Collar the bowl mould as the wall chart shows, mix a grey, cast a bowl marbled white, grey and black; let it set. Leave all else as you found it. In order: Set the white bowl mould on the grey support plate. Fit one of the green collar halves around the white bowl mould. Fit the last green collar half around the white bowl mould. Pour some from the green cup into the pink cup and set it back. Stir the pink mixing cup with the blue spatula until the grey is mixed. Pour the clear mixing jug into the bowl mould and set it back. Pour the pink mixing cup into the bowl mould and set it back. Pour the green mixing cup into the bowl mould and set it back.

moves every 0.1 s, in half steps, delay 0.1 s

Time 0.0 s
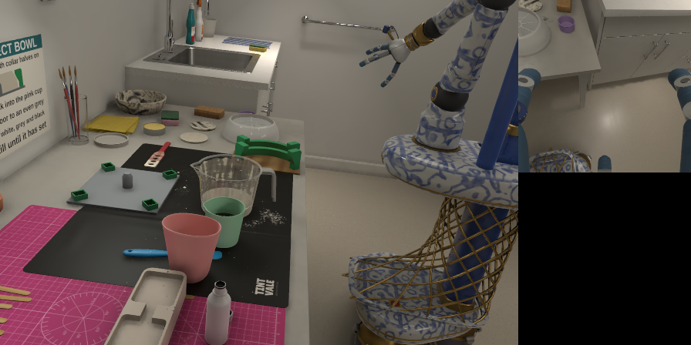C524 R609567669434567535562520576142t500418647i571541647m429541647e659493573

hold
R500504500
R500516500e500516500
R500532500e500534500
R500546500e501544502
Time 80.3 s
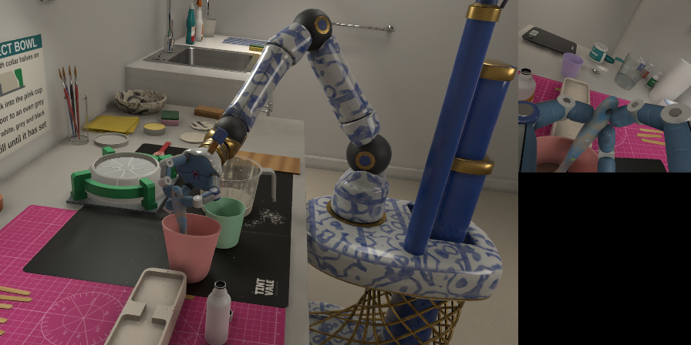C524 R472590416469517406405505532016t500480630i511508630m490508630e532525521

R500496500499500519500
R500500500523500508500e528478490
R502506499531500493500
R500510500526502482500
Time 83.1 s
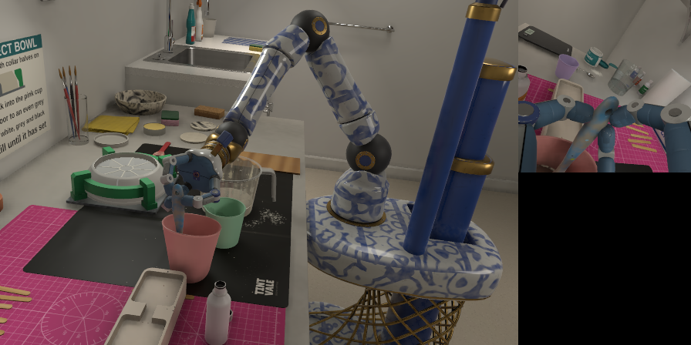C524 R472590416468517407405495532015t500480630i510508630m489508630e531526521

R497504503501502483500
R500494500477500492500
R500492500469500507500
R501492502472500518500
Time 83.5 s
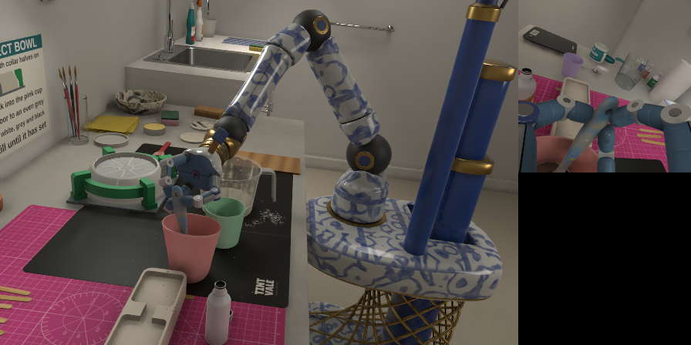C524 R472590416470517406405505531015t500480630i510508630m489508630e532526522

R501498502499502517500
R500502500523502508500
R501504498533500492500
R500508500526500482500
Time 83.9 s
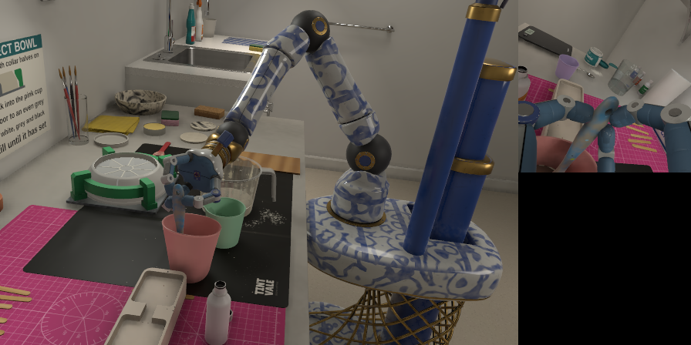C524 R473590416468517407405495532015t500480630i510508630m489508630e531526522

R499504502501500483500
R500494500477500492500e471522521
R498492501469500507500
R499492502472502518500
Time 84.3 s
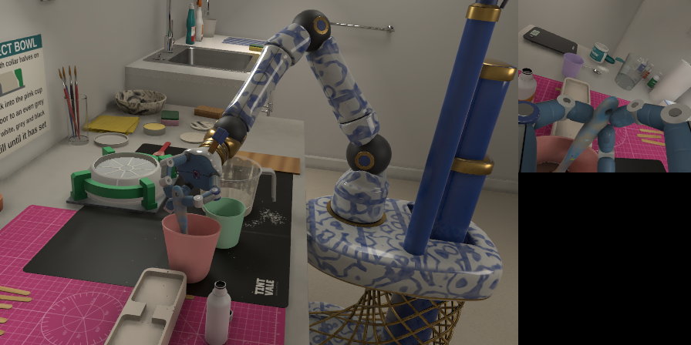C524 R472590416470517406405505531015t500480630i510508630m489508630e532526523

R501496502497502518500
R500502500523500508500
R503506497533500492500
R499508498528500482500
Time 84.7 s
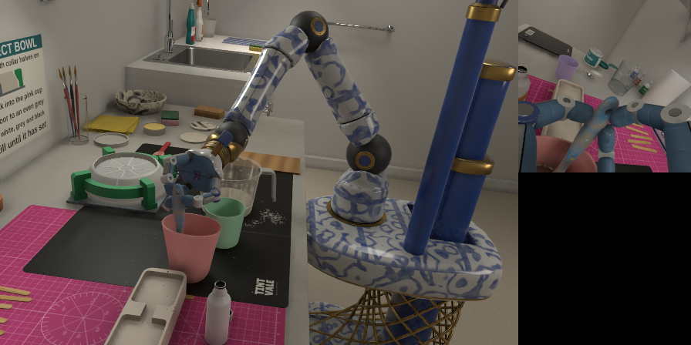C524 R472590416468517407405495531015t500480630i510508630m489508630e530527522

R498502501503500482500
R499494502477502492500
R501492502467500508500
R501492502472500518500
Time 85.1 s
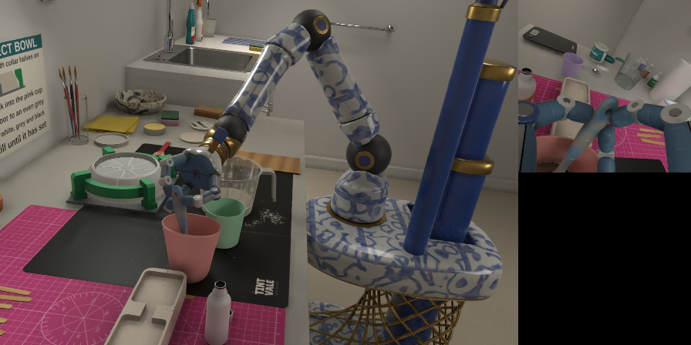C524 R472590416470517406405505532015t500480630i510508630m489508630e532526523

R500498500497502518500
R500500500522502510500
R500500500522500504500
hold
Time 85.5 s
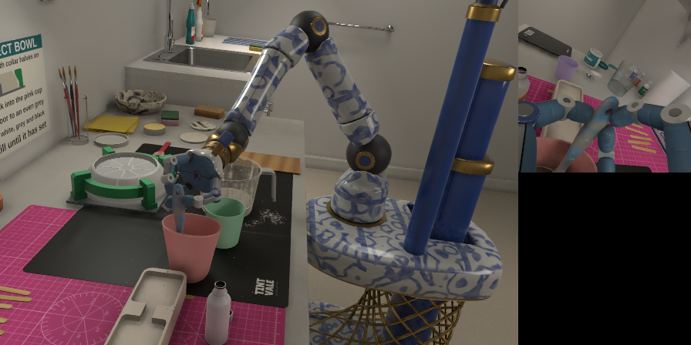C524 R472590416468516407405494532015t500480630i510508630m489508630e530527522

hold
hold
hold
hold
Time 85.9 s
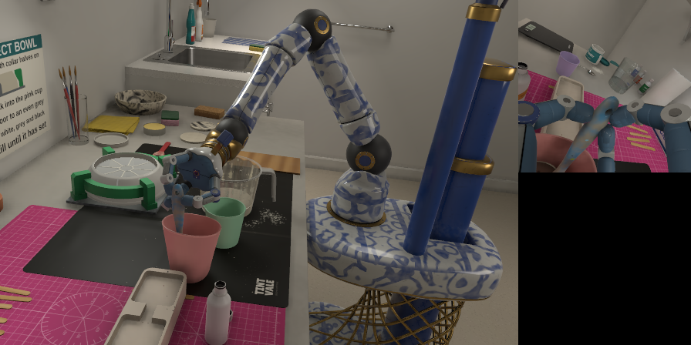C524 R472590416468517407405494532015t500480630i510508630m489508630e532526521

hold
hold
hold
hold
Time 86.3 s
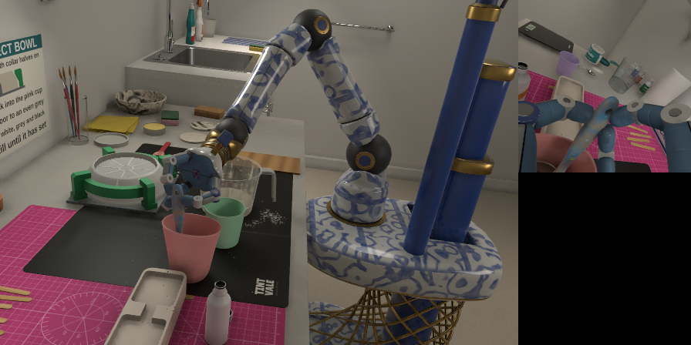C524 R472590416468517407405494531015t500480630i510508630m489508630e532526521

R503506497511500488500e511494503
R503510497519502480500
R502504499501502483500
R500496500477500492500
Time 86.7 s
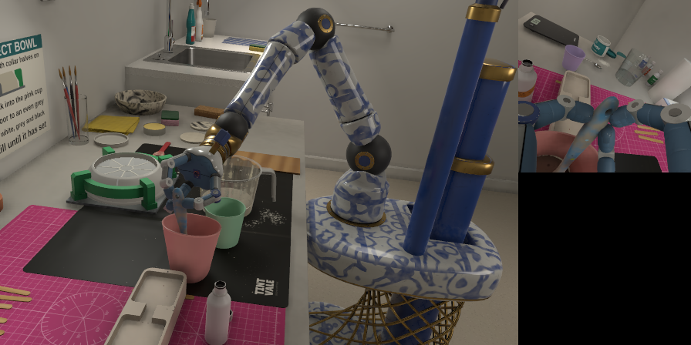C524 R473591416469527409405500532015t500480630i510508630m489508630e534525522

R499494502467500508500
R499492502474500518500
R500496500499502517500
R500500500523500508500
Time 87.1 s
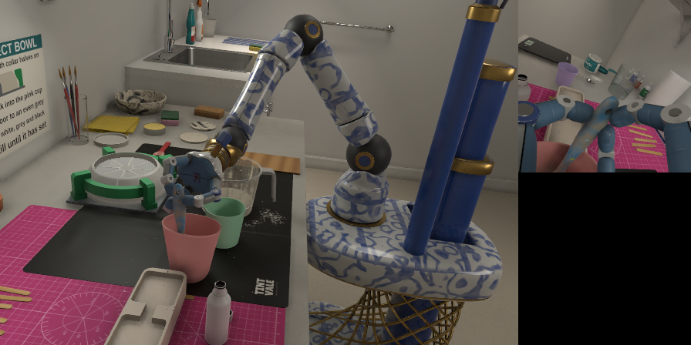C524 R472590416468508405405500532015t500480630i510508630m489508630e528529524

R503504497534500494500e539470491
R500508500526500482500
R499504502501502483500
R499496502477502492500
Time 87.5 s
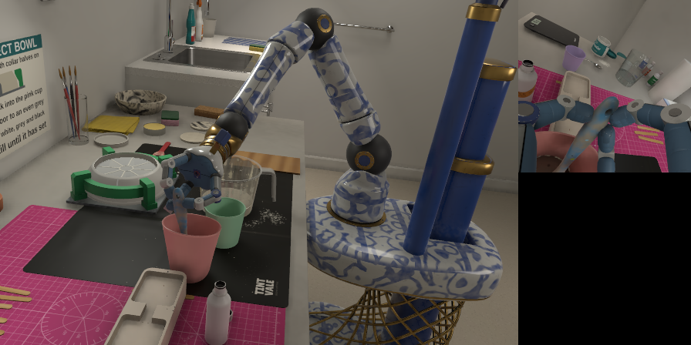C524 R473591416470527409405500531015t500480630i510508630m489508630e533525522

R500492500467500508500
R500492500474500518500
R500496500499500517500
R500502500523500508500
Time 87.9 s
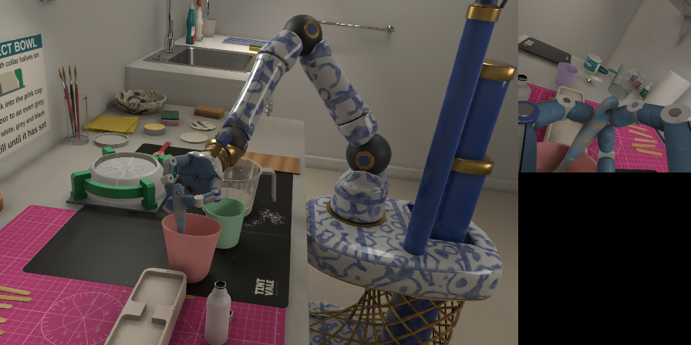C524 R473590416468508405405500532015t500480630i510508630m489508630e527529524

R502506499533500492500
R500508500526502482500
R499502502501502483500
R498496501477500492500
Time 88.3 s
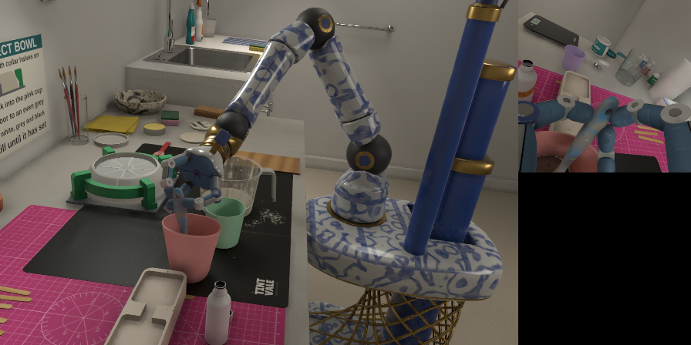C524 R473591416469526409405500532015t500480630i510508630m489508630e533525522

R498492501469500507500
R500492500472500518500e460532514
R501496502497500518500e494504502
R499502502523502508500
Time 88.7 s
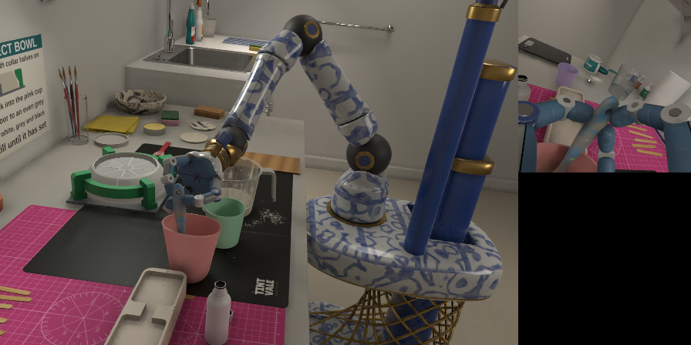C524 R473590416469507405405500531015t500480630i510508630m489508630e527529524

R504506499533500492500
R501508498528500482500
R498504501503502482500
R498494501477502492500e472522518
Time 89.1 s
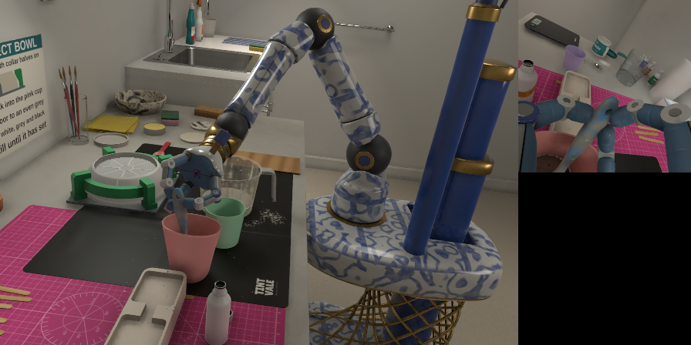C524 R473591416470527409405500531015t500480630i510508630m489508630e533525522

R501492502467500508500
R499492502473500520500
R500498500499500517500
R500502500523500508500
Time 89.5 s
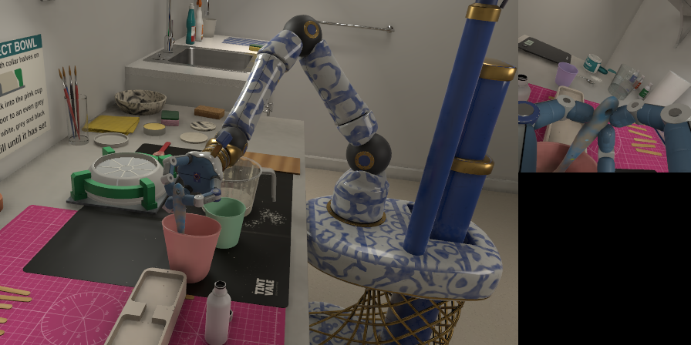C524 R472590416468508405405500532015t500480630i510508630m489508630e527530525

R502504499533500492500
R500508500528502482500
R498504501501502483500
R500496500477500492500
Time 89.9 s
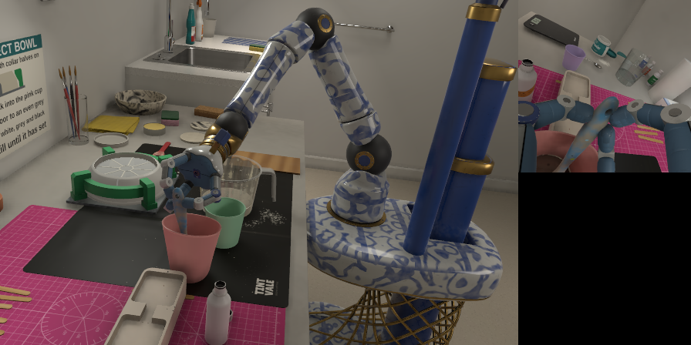C524 R473591416469527409405500532015t500480630i510508630m489508630e533525522

R501492502467500508500e458532520
R501492502472500518500
R501496502499502517500
R499502498523500508500
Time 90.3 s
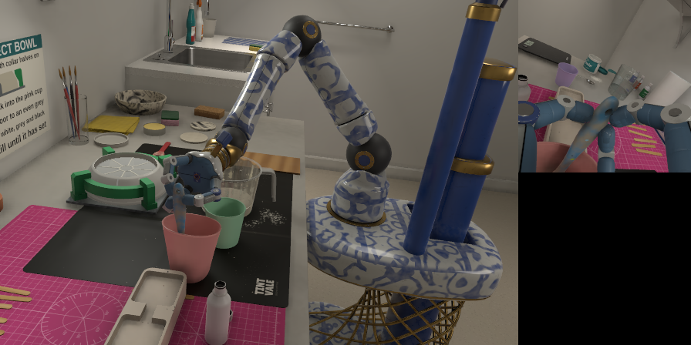C524 R472590416469507405405500532015t500480630i510508630m489508630e527530525

R503504497533500492500
R498508501528500482500
R499504502503502482500
R499496502477502492500
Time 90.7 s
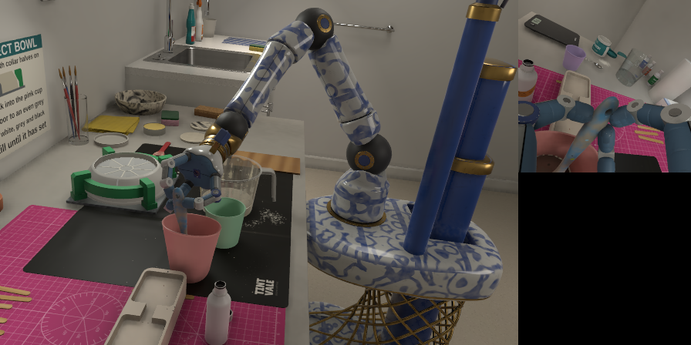C524 R473591416470527409405500531015t500480630i510508630m489508630e533525523

R500492500467500508500
R500492500472500518500
R500498500497500518500
R500500500524500510500e530478489
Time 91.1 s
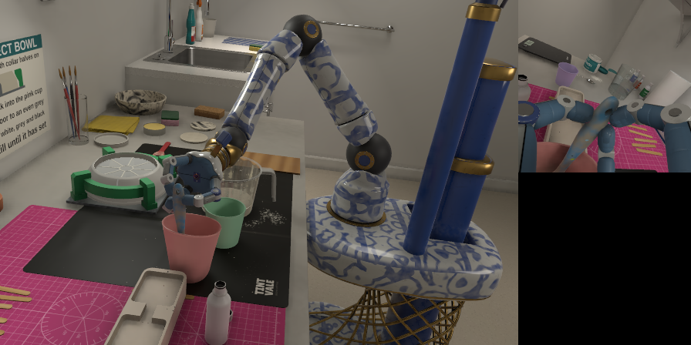C524 R472590416469508405405500532015t500480630i510508630m489508630e527529525

R502504499533500492500
R500508500527502480500
R498504501501502483500
R500496500477500492500
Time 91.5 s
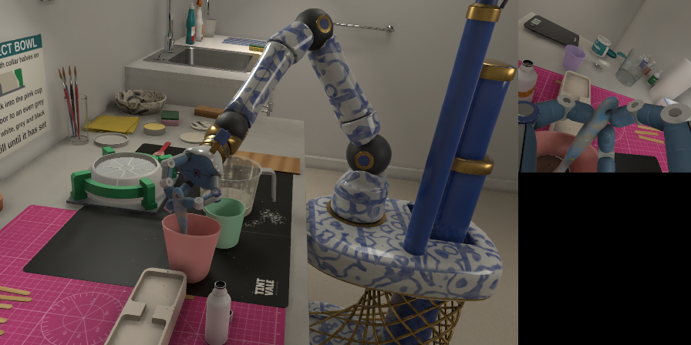C524 R473591416470527409405500532015t500480630i510508630m489508630e533525523

R501494502467500508500
R501492502473500520500
R501496502499502519500
R500500500523502508500
